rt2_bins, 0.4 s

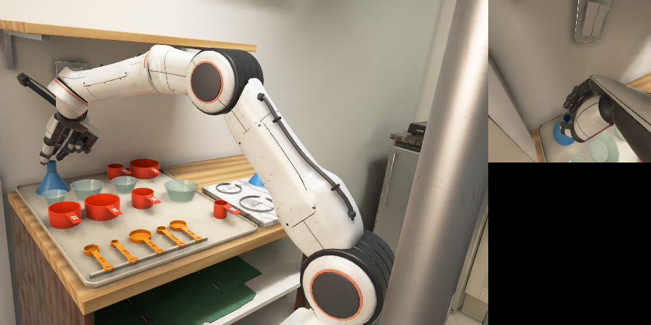R 915 52 990, 43 26 -87, 58 -82 4, 33, tips 21 39 176, 33 94 178, 9 94 178, -14 57 93, -31 56 84. Base. Camera -110 490 1328, 60 -75 -30, -76 -64 9

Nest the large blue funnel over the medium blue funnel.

0 128 127 113 128 128 128 193 128 128 128 128 128 128 128 128 128 128 128 128 128 128 128 128 128 128
